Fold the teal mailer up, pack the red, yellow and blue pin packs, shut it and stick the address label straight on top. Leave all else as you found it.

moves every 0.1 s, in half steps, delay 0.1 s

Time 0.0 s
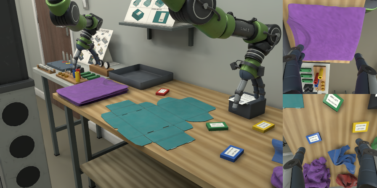C521 R590600488500600500579500561126t500425646i512574647m488574647e534514457 L420600639500600500421500439126t500575645i512426647m488426647e417525566

R497498496 L499498496
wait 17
R498498500502498500500t500501500i500499500m500499500 L506498497500502498500t500499500i500501500m500501500
R497500515510488500500t500509500i500491500m500491500 L538500495501514492500t500491500i500509500m500509500
R495502531520476498500t500512500i500488500m500488500 L574500493501526486500t500488500i500512500m500512500
R494504544526468497500t500511500i500489500m500489500 L602502490500536480500t500489500i500511500m500511500
R490504548528464497500t500510499i500490499m500490499 L611500486500540478500t500489500i500511500m500511500
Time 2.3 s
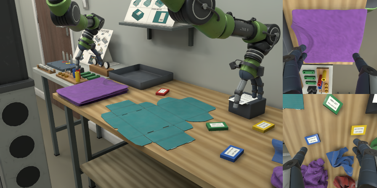C521 R590600490500600505575497566115t500433646i512565647m488565647e533515457 L425600638504600500417503444116t500567646i512434647m488434647e418525566

R490502548528462497500t500511500i500489500m500489500 L613500482500542478500t500489500i500511500m500511500
R488500547528462497500t500511500i500489500m500489500 L610500476498542478500t500489500i500511500m500511500
R486498545528462497500t500512500i500488500m500488500 L609498471498542478500t500489500i500511500m500511500
R483498544526460497500t500511497i500489496m500489496 L608498469498542478500t500489497i500511496m500511496
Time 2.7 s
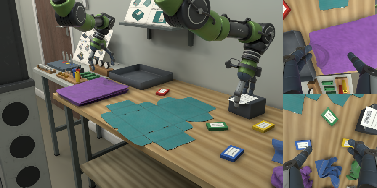C521 R589601500499598521559484579089t500446646i512552647m488552647e530518457 L445601636516599497407514466090t500554646i512447647m488447647e424526563

R483496542526460495500t500511492i500489491m500489491 L607496465500542478500t500489493i500511492m500511492
R483496540524460496500t500513486i500487485m500487485 L607496461500542478500t500488487i500513486m500513486
R482494538523460494500t500507496i500498500m500498500 L604494455500542478500t500492494i500503499m500503499
R480492538523460494500t500511497i500493499m500493499 L601494452498542480500t500489497i500507499m500507499
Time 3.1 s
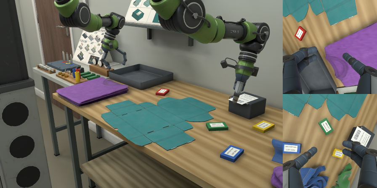C521 R586601509493593536535469588054t500463636i512534636m488534636e526521457 L467600629528595490404527493056t500538637i512465637m488465637e431527559

R478492534521458494500t500502496i500498497m500498497 L599494450498542480500t500497494i500503494m500503494
R477490532521458494500t500507496i500493495m500493495 L598492448498542480500t500494497i500506496m500506496
R477490531519458493500t500512494i500490495m500490495 L596492444500542480500t500503497i500498497m500498497
R477490529519458493500t500498499i500503500m500503500 L593490441500542480500t500499499i500500499m500500499
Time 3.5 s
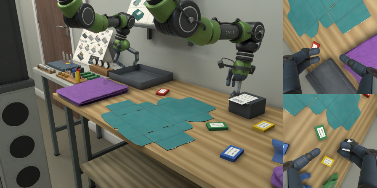C521 R583599515487589544515458589045t500469633i512531635m488531635e523523457 L482600622534592482408537513046t500531632i512469634m488469634e434527557

R474492527519458491500t500503495i500497495m500497495 L590490435500542480500t500493496i500506497m500506497
R476490525517458491500t500492498i500505497m500505497 L588490434501544482500t500500499i500499500m500499500
R476490523517456491500t500495499 L585490430501542482500t500496497i500504497m500504497
R475490521514456489500 L583490428501542482500t500505499i500497498m500497498
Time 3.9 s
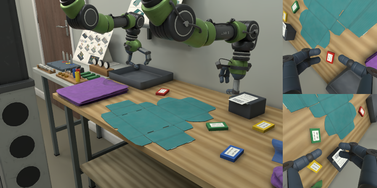C521 R579598520479585549490448585038t500473629i512528631m488528631e520525457 L498598611539588472419547536040t500528630i512471633m488471633e438528552

R475490519514456489500 L580488427499542482500
R475490517514456489500 L576488426499542482500
R474490515514456487500 L574488424501542482500
R478490512512460488500 L568488425501540482500
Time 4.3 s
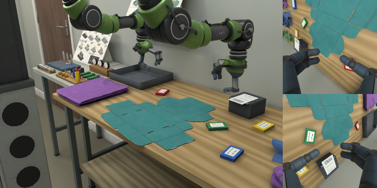C521 R574596524470582549462442572047t500467630i512532631m488532631e516528456 L515596597539583461439555557047t500532629i512468631m488468631e443529547

R483494507508472490500 L545490445502528487500
L523494469
hold
hold
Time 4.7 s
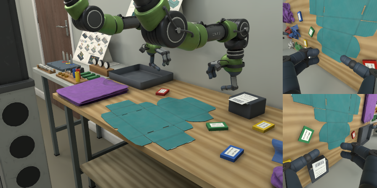C521 R571596525466581548449441563047t500467630i512532631m488532631e514529455 L522595589538581456452558566048t500533629i512468631m488468631e445529544

hold
hold
hold
R498496498 L498496498
R497496496 L496496499
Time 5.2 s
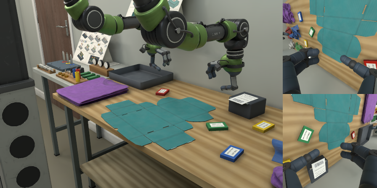C521 R571596526466581548449441563047t500467630i512532631m488532631e514529455 L522595589538581456452558565048t500533629i512468631m488468631e445529544

hold
hold
hold
B499501500
B495507497
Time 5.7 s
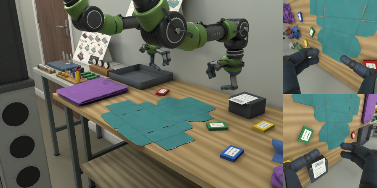C521 R571595525466581548449441563047t500467630i512532631m488532631e514529455 L522595589538581456452558565048t500533629i512468631m488468631e445529544

B487517493
B479529488
B472539485
B468545483
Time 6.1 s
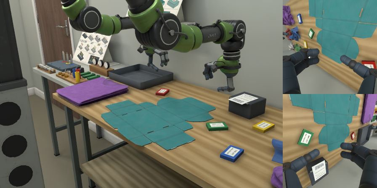C521 R564596524467581549451441564047t500467630i512532631m488532631e499530456 L516595589537581455453558567048t500533629i512468631m488468631e433530547

B466547482
B467545482
B471539484
R508502497 B478530488
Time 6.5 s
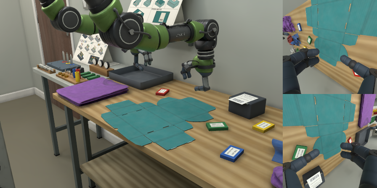C521 R543595525470581550453442566047t500467630i512532631m488532631e482529458 L499595591535581453457559569048t500533629i512468631m488468631e419529552

B487519492
hold
hold
hold
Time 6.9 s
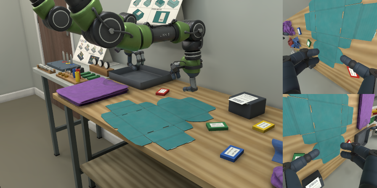C521 R535595525472581551455442568047t500467630i512532631m488532631e472529460 L493595593534581452459559570048t500533629i512468631m488468631e412529556

hold
hold
hold
L494496499
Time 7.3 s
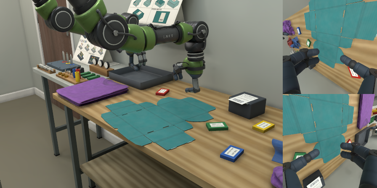C521 R536595524471581551455441567047t500467630i512532631m488532631e471530460 L494595592533581452459558570048t500533629i512468631m488468631e412529555

hold
hold
hold
hold
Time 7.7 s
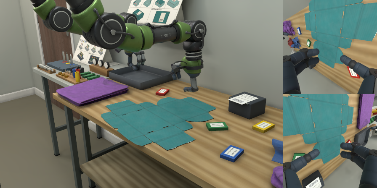C521 R535595524471581551455441567047t500467630i512532631m488532631e472529460 L493595592534581452459559570048t500533629i512468631m488468631e412529556

hold
hold
R496502499 L496502499
R498512498e505508503 L498512498e505508503
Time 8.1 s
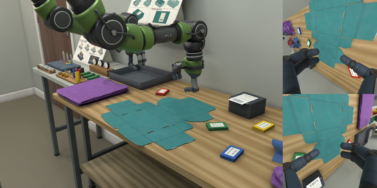C521 R536595524471581551455441567047t500467630i512532631m488532631e471529460 L493595592534581452459558570048t500533629i512468631m488468631e412529555

R500526498e505524503 L500526498e505524503
R500540498e505540503 L500540498e505540503
R500554500e505546503 L500554500e505546503
R498562500e507548505 L498562500e507548505
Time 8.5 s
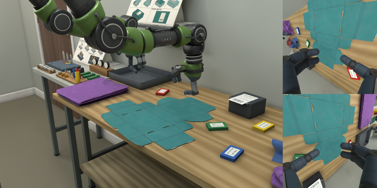C521 R536599524471581551455441567047t500467630i512532631m488532631e472533460 L493599592534581452459558570048t500533629i512468631m488468631e412533556

R498560498e505548503 L498560498e505548505
R498554498e505548503 L498554498e505548503
R498550498e505548503 L498550498e505548503
R498550498e505548503 L498550498e505548503
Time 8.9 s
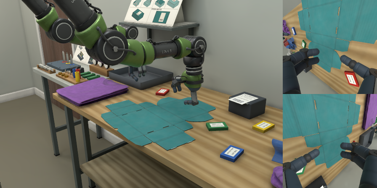C521 R536611524471581551455441567047t500467630i512532631m488532631e472544460 L493611592534581452459559570048t500533629i512468631m488468631e412544556

R498550498e505548503 L498550498e505548503
R498548498e505548503 L498548498e505548503
R498548498e505548503 L498546498e505548503
R498548498e505548503 L498548498e505548503
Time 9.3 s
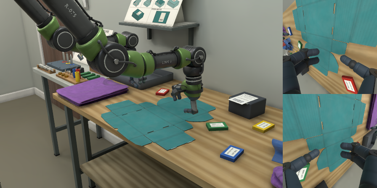C521 R536620524471581551455441567047t500467630i512532631m488532631e472553460 L493620592534581452459558570048t500533629i512468631m488468631e412553556

R498548498e505548503 L498548498e505548503
R500548498e505548503 L500548498e505548503
R500546498e505548503 L500544498e505548503
R500538498e502550502 L500538498e502550502
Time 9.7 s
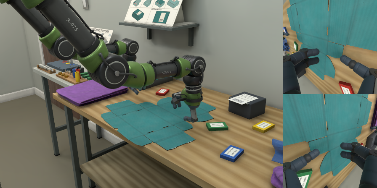C521 R536628524471581551455441567047t500467630i512532631m488532631e472560460 L493628592534581452459558570048t500533629i512468631m488468631e412560556

R498524498e502538502 L498524498e502538502
L498512498
hold
hold
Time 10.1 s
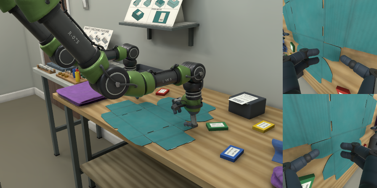C521 R536633524471581551455441567047t500467630i512532631m488532631e472567460 L493633592534581452459558570048t500533629i512468631m488468631e412567555

R508512499 L506512499
R518524497 L516524497
R524532496 L524532496
R524532496 L524532496
